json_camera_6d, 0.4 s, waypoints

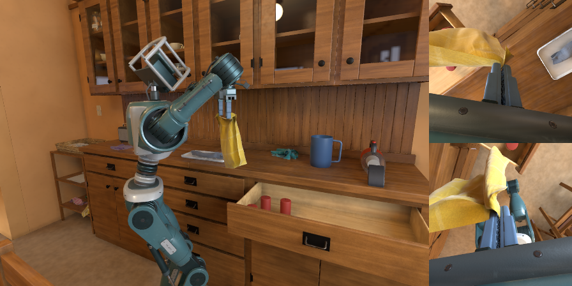R 63 -124 1071, 3 98 20, 20 19 -96, 2. L 31 -159 1245, 3 98 19, -18 -19 97, 2. Base. Camera 599, -3 -98 -20
{"right": {"position": [0.063, -0.124, 1.071], "rotation": [0.980, -0.066, 0.187, 0.196, 0.187, -0.962], "gripper": 0.002}, "left": {"position": [0.031, -0.159, 1.245], "rotation": [-0.983, 0.060, -0.174, -0.182, -0.186, 0.966], "gripper": 0.002}, "base": [0.000, 0.000, 0.000]}

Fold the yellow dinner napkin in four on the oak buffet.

{"right": {"position": [0.062, -0.125, 1.073], "rotation": [0.980, -0.067, 0.186, 0.195, 0.184, -0.963], "gripper": 0.000}, "left": {"position": [0.030, -0.159, 1.248], "rotation": [-0.983, 0.062, -0.174, -0.182, -0.182, 0.966], "gripper": 0.000}, "base": [-0.023, 0.043, 0.147]}
